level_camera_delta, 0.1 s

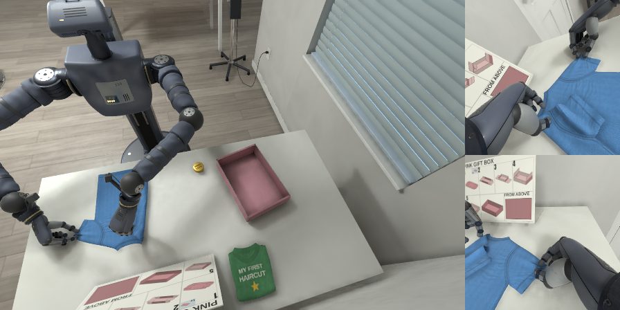R -566 885 173, 66 74 10, 19 -3 -98, 0, tips 18 36 123, 16 57 125, 7 44 73, -9 41 65, -21 39 59. L -355 838 198, -1 100 -1, 47 1 88, 10, tips 15 -29 124, 15 -64 125, 7 -43 74, -10 -40 66, -21 -39 59. Base. Camera 1677, 4 85 53, 100 -5 0

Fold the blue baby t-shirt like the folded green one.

R500504501500500500502t497498501i499500500r500500499l500500500 L500502495500501500501t500500500i500500500m500500500r500500500l500499499 B500500500
